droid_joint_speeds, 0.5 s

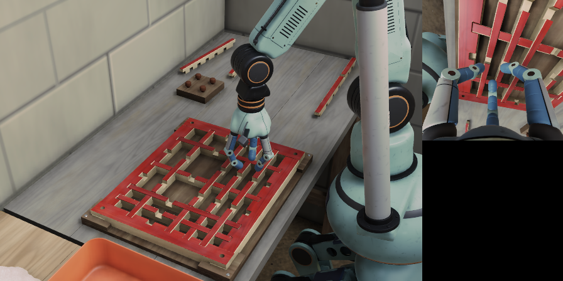R joints -42 -4 138 -9 39 63, 195 195 81, -3 2 -100, 97 -25 -4, 34, tips 0 -25 146, 21 13 147, -21 12 147. Torso joints 166. Base. Camera -245 1161 889, 40 -71 -58, -87 -49 0

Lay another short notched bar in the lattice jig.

[0.62, -0.09, 0.05, 0.15, -0.03, -0.01, 0.76, 0.000, 0.000, 0.000, 0.000, 0.000, 0.000, 0.000, 0.000, 0.000, 0.000, 0.000, 0.000, 0.000]
